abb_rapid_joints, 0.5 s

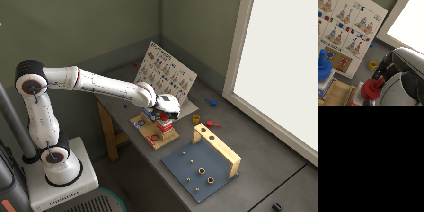R joints 9 -3 124 25 29 -42, 587 4 954, 3 13 -99, 100 5 3, 30, tips 23 31 156, 23 102 158, 9 62 105, -14 57 94, -30 55 84. Torso joints 434. Base. Camera 125 -864 1942, 33 66 -68, 89 -45 -1
MoveAbsJ [8.5,-3.4,123.9,24.7,29.3,-41.6], vmax, fine, tool0;
g_MoveTo 29.6;
Set_thumb [22.5,31.1,156.4];
Set_index [23.4,102.2,158.1];
Set_middle [8.5,61.7,105.3];
Set_ring [-14.0,56.7,94.2];
Set_little [-30.0,55.4,84.2];
Set_torso [434.3];
Set_base [0.0,0.0,0.0];

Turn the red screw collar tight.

MoveAbsJ [15.4,6.1,113.1,32.4,55.8,-89.4], vmax, fine, tool0;
g_MoveTo 30.0;
Set_thumb [23.0,31.0,156.2];
Set_index [23.6,103.1,158.6];
Set_middle [8.3,61.7,105.0];
Set_ring [-14.6,56.9,93.4];
Set_little [-29.6,55.3,84.3];
Set_base [0.1,0.2,0.0];
